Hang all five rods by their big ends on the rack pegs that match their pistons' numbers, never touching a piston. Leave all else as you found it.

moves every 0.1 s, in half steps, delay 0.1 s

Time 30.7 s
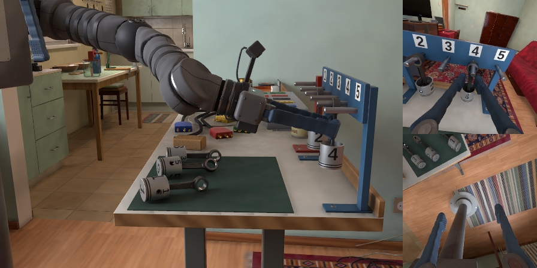C513 R420511428500600500467500406124e365460367 L558540422596528493493500400021e462504501

L486500500
L470500503499500502500
L446502504495500508500
L427504507491502518500
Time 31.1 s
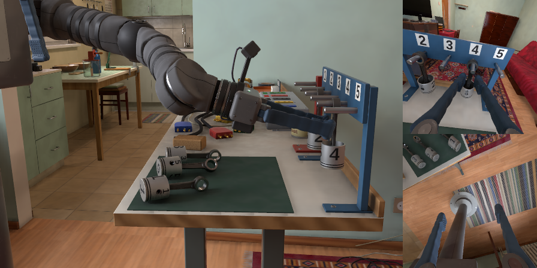C513 R420511428500600500467500406124e365460367 L553540422595529493493499400021e464504504

L413506507485506531500
L408506508480508544500e537490573
L405506509475508555500
L400504509472506560500
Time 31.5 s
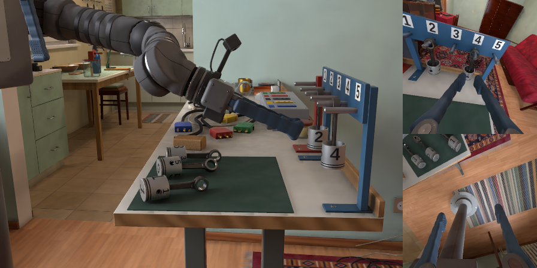C513 R420511428500600500467500406124e365460367 L538541424587548485490487401021e470504516

L395504510472504563500
L390506509474502564500
L388506510476498565500
L383508510476494565500
